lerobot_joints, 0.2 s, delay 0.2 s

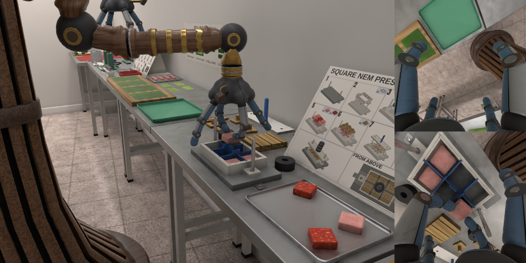R joints 87 -17 -50 103 -13 -91 -113, 439 -384 71, 0 0 -100, 26 96 0, 37, tips 0 -28 163, 121 0 174, 0 29 163, -132 0 169. L joints 80 53 -111 136 50 -104 148, 425 252 325, 0 0 -100, 0 -100 0, 195, tips 0 110 179, 110 0 179, 0 -110 179, -110 0 179. Torso joints 591. Base. Camera -236 -1057 424, 59 73 -34, 77 -63 -2
{"right_j1.pos": 87.3, "right_j2.pos": -17.2, "right_j3.pos": -50.3, "right_j4.pos": 102.7, "right_j5.pos": -13.1, "right_j6.pos": -91.3, "right_j7.pos": -113.4, "right_grip.pos": 19, "right_thumb_x.pos": 0.0, "right_thumb_y.pos": -27.7, "right_thumb_z.pos": 163.3, "right_index_x.pos": 120.8, "right_index_y.pos": 0.1, "right_index_z.pos": 174.1, "right_middle_x.pos": -0.3, "right_middle_y.pos": 28.8, "right_middle_z.pos": 163.0, "right_ring_x.pos": -131.8, "right_ring_y.pos": 0.0, "right_ring_z.pos": 169.2, "left_j1.pos": 80.3, "left_j2.pos": 53.0, "left_j3.pos": -110.8, "left_j4.pos": 135.8, "left_j5.pos": 50.1, "left_j6.pos": -103.5, "left_j7.pos": 147.7, "left_grip.pos": 100, "left_thumb_x.pos": 0.0, "left_thumb_y.pos": 109.8, "left_thumb_z.pos": 178.8, "left_index_x.pos": 109.8, "left_index_y.pos": 0.0, "left_index_z.pos": 178.8, "left_middle_x.pos": 0.0, "left_middle_y.pos": -109.8, "left_middle_z.pos": 178.8, "left_ring_x.pos": -109.8, "left_ring_y.pos": 0.0, "left_ring_z.pos": 178.8, "t1.pos": 591.4, "forward.pos": 0.0, "left.pos": 0.0, "turn_left.pos": 0.0}

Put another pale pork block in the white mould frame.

{"right_j1.pos": 86.8, "right_j2.pos": -16.8, "right_j3.pos": -49.6, "right_j4.pos": 99.9, "right_j5.pos": -12.7, "right_j6.pos": -88.4, "right_j7.pos": -112.9, "right_grip.pos": 18, "right_thumb_x.pos": 0.0, "right_thumb_y.pos": -27.7, "right_thumb_z.pos": 162.8, "right_index_x.pos": 120.9, "right_index_y.pos": 0.1, "right_index_z.pos": 174.1, "right_middle_x.pos": -0.3, "right_middle_y.pos": 28.9, "right_middle_z.pos": 162.6, "right_ring_x.pos": -132.0, "right_ring_y.pos": 0.0, "right_ring_z.pos": 169.1, "left_j1.pos": 80.3, "left_j2.pos": 53.0, "left_j3.pos": -110.8, "left_j4.pos": 135.8, "left_j5.pos": 50.1, "left_j6.pos": -103.5, "left_j7.pos": 147.7, "left_grip.pos": 100, "left_thumb_x.pos": 0.0, "left_thumb_y.pos": 109.8, "left_thumb_z.pos": 178.8, "left_index_x.pos": 109.8, "left_index_y.pos": 0.0, "left_index_z.pos": 178.8, "left_middle_x.pos": 0.0, "left_middle_y.pos": -109.8, "left_middle_z.pos": 178.8, "left_ring_x.pos": -109.8, "left_ring_y.pos": 0.0, "left_ring_z.pos": 178.8, "t1.pos": 591.4, "forward.pos": -0.2, "left.pos": -0.1, "turn_left.pos": 0.0}
